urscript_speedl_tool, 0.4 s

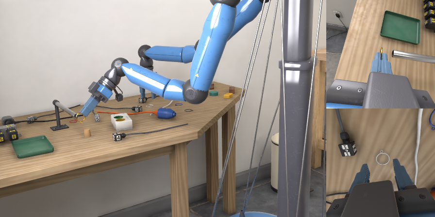R -100 519 2138, 1 100 0, 87 0 -48, 54. L -323 439 1595, -64 69 -34, -49 -2 87, 2. Base. Camera 573, -1 27 96, 100 5 0

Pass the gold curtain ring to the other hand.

speedl(in_tool([0.000, -0.002, 0.000, 0.00, 0.00, 0.00]), a=5) # right
rq_move(109) # right
speedl(in_tool([0.010, 0.005, 0.016, 0.07, 0.05, 0.00]), a=5) # left
rq_move(255) # left
set_base([0.000, 0.000, 0.000])
